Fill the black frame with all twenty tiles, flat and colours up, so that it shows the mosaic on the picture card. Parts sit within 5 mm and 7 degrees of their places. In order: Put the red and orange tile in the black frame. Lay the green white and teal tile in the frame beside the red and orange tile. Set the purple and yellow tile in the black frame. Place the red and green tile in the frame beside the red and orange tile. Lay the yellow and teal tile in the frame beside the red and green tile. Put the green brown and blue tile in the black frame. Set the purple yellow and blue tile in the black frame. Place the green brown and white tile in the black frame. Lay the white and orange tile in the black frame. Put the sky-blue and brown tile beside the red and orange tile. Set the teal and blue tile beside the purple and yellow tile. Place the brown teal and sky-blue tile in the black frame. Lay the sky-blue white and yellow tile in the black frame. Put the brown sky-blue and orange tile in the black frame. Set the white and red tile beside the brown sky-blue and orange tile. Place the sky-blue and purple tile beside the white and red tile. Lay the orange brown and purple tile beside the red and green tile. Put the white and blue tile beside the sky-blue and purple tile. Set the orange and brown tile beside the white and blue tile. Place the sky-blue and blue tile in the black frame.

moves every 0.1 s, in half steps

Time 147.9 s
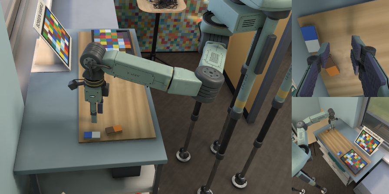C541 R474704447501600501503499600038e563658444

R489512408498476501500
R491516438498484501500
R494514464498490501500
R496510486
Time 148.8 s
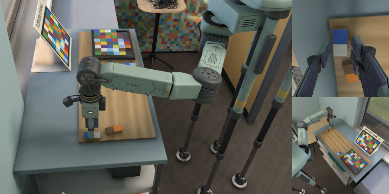C541 R472707435500600500492500600038e561659444

R500520500
R500524500
R500518500
hold
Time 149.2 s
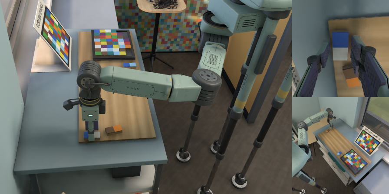C541 R472711435500600500492500600038e562661444

R501504502500500500482
hold
hold
hold
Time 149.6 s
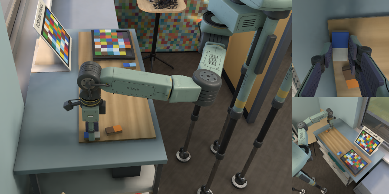C541 R472711435500600500492500600027e562661444

hold
hold
hold
R500500500500500500490
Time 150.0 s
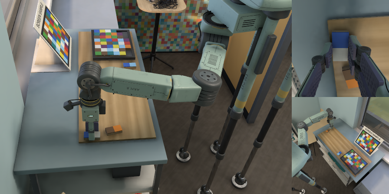C541 R472711435500600500492500600027e562661444

R500496500
R500478500
R499460503
R501454518500504500500
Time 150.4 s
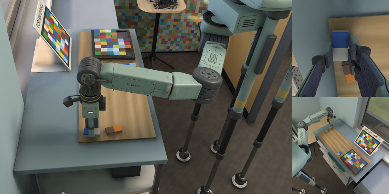C541 R472707436500600500492500600027e561659444

R505460539499510498500
R510472574499520498500
R513482602500528500500
R517492621502532499500
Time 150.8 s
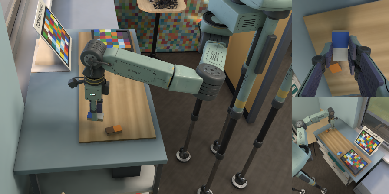C541 R474701452500600499508501600027e563656444

R517496632502534499500e502478503
R518500634502534499500e491472508
R519502636502536499500
R518502639502536499500
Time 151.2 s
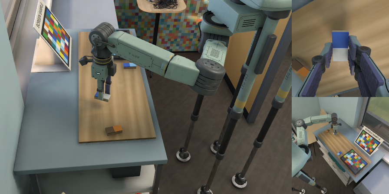C541 R478701476500600499528501596027e562651445

R517500637502536499500
R517500637502536499500
R517500637502536499500
R516500635502534499500
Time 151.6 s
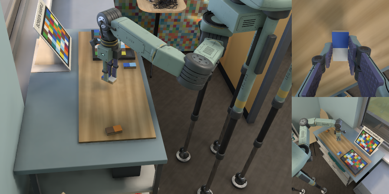C541 R482701507500600499554501584027e553650449

R516500635502534499500
R517500632502534499500
R519500636502536499500
R519500636503536501500
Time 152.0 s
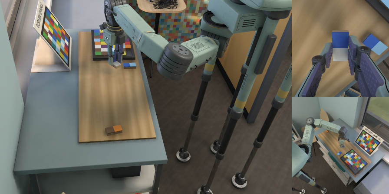C541 R486701534501600499573500568027e537647458

R517500637503536501500
R516500635502534499500
R517500632500534500500e416498588
R518500634500536500500
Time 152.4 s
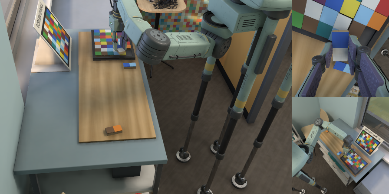C541 R490701562500600499588500548027e520646474

R518500634503536501500
R517502632503534501500
R517502632503534501500
R514506616500530500500
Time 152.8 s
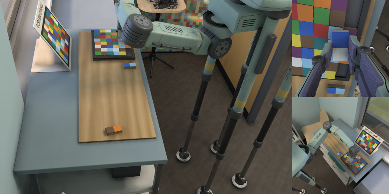C541 R493701586500600499596500528027e506645497

R513510595500524500500
R509514565501516502500
R503514540503510501500
R500508516
